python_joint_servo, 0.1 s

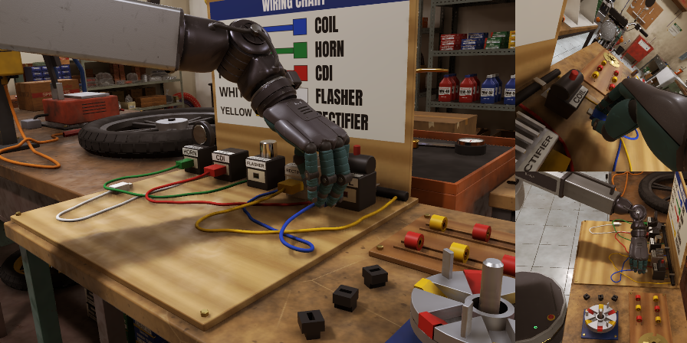R joints 38 79 205 -40 -66 83, 568 -541 38, 4 -7 -100, -30 -95 5, 13, tips 15 35 122, 21 62 123, 4 63 124, -13 56 120, -28 57 108. Torso joints 715. Camera -24 -729 237, 87 43 -26, 43 -90 -5
arm.servo_j([0.667, 1.387, 0.205, -0.693, -1.149, 1.445])
arm.gripper.move(0.013)
arm.move_thumb(0.015, 0.035, 0.122)
arm.move_index(0.021, 0.062, 0.123)
arm.move_middle(0.004, 0.063, 0.124)
arm.move_ring(-0.013, 0.056, 0.120)
arm.move_little(-0.028, 0.057, 0.108)
torso.move(0.715)

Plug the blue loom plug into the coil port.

arm.servo_j([0.664, 1.381, 0.212, -0.697, -1.145, 1.452])
arm.gripper.move(0.001)
arm.move_thumb(0.019, 0.063, 0.107)
arm.move_index(0.020, 0.044, 0.117)
arm.move_middle(0.005, 0.052, 0.119)
arm.move_ring(-0.013, 0.056, 0.119)
